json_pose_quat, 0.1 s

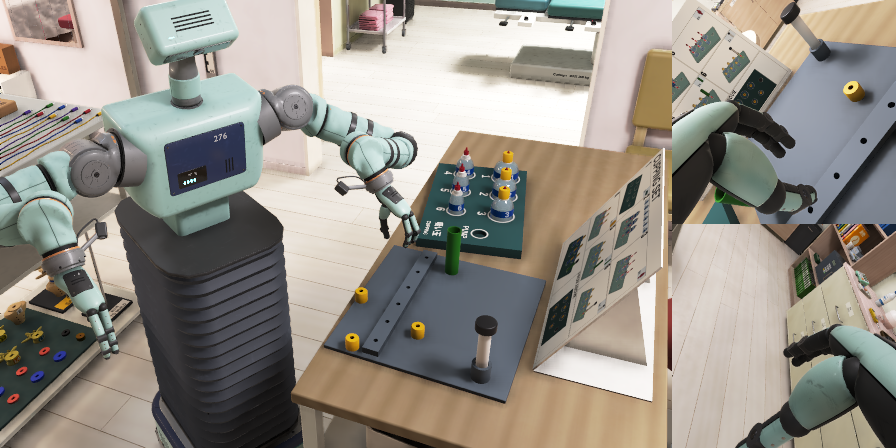R 428 -366 231, 0 0 -100, 100 0 0, 81, tips 13 -10 103, 18 89 104, 3 90 105. L 426 268 149, 1 1 -100, -95 -30 -1, 38, tips 13 -14 105, 20 -65 106, 5 -65 105. Base. Camera 1306 -507 925, -69 48 -53, 59 81 -3
{"right": {"position": [0.428, -0.366, 0.231], "rotation": [0.001, -0.707, -0.707, 0.001], "gripper": 0.081, "thumb": [0.013, -0.010, 0.103], "index": [0.018, 0.089, 0.104], "middle": [0.003, 0.090, 0.105]}, "left": {"position": [0.426, 0.268, 0.149], "rotation": [0.005, -0.805, 0.593, -0.001], "gripper": 0.038, "thumb": [0.013, -0.014, 0.105], "index": [0.020, -0.065, 0.106], "middle": [0.005, -0.065, 0.105]}, "base": [0.000, 0.000, 0.000]}

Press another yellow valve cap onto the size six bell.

{"left": {"position": [0.412, 0.220, 0.130], "rotation": [0.001, -0.776, 0.631, 0.000], "middle": [0.005, -0.064, 0.105]}}
